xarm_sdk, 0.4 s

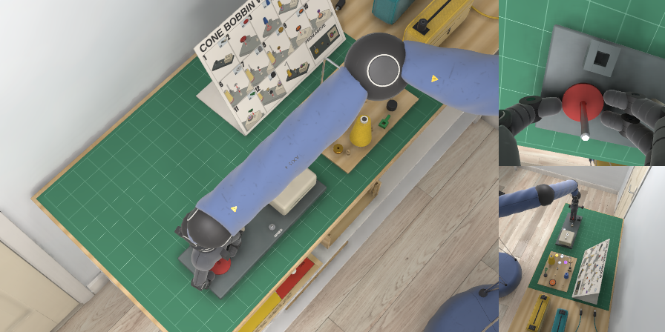R 888 126 875, -4 -2 -100, -23 -97 3, 52, tips 0 -38 162, 15 37 165, -15 36 164. Base. Camera 603 506 2366, 18 -39 -90, -95 -30 -6
arm.set_servo_cartesian([888.4, 126.0, 875.0, 178.2, 2.0, -13.6])
arm.set_gripper_position(290)
arm.move_thumb(0.0, -37.6, 162.4)
arm.move_index(15.2, 37.4, 164.9)
arm.move_middle(-15.2, 36.5, 164.4)
base.move(0.0, 0.0, 0.0)

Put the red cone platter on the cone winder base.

arm.set_servo_cartesian([888.6, 126.4, 877.4, 178.1, 2.0, -13.7])
arm.set_gripper_position(317)
arm.move_thumb(0.0, -39.8, 166.1)
arm.move_index(15.2, 39.4, 169.0)
arm.move_middle(-15.2, 38.4, 168.5)
